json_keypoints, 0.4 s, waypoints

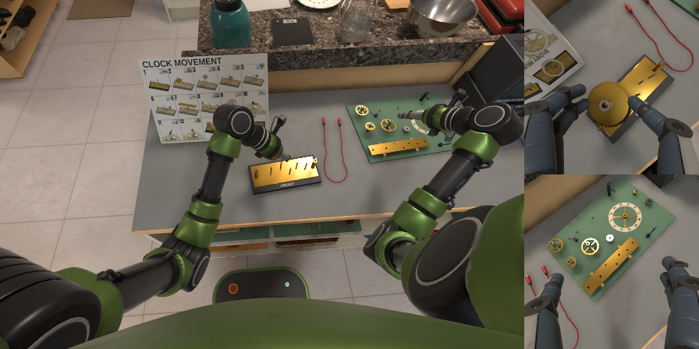R 534 -539 202, 45 -31 -84, -57 -82 0, 126, tips 0 -75 146, 12 74 147, -12 74 147. L 512 -76 162, 43 -26 -87, -68 -72 -12, 52, tips 0 30 146, 12 -42 146, -12 -37 150. Base. Camera 96 -6 822, 44 -3 -90, -7 -100 0
{"right": {"points": [479.5, -502.0, 302.9, 575.3, -479.2, 202.6, 491.8, -599.2, 202.1], "thumb": [0.0, -74.9, 145.6], "index": [11.5, 73.7, 146.7], "middle": [-11.5, 73.7, 146.7]}, "left": {"points": [460.8, -44.6, 265.6, 487.4, -102.2, 157.5, 536.5, -49.8, 165.8], "thumb": [0.0, 30.1, 146.0], "index": [11.5, -41.9, 146.4], "middle": [-11.5, -36.6, 149.6]}, "base": [0.0, 0.0, 0.000]}

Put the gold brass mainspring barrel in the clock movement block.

{"right": {"points": [479.7, -502.1, 302.6, 575.5, -479.5, 202.3, 492.0, -599.4, 202.0], "thumb": [0.0, -74.8, 145.6], "index": [11.5, 73.6, 146.8], "middle": [-11.5, 73.6, 146.8]}, "left": {"points": [438.0, -35.5, 248.7, 464.9, -88.8, 140.6, 507.7, -50.8, 148.0], "thumb": [0.0, 19.5, 143.8], "index": [11.5, -42.5, 146.4], "middle": [-11.5, -21.0, 146.8]}}
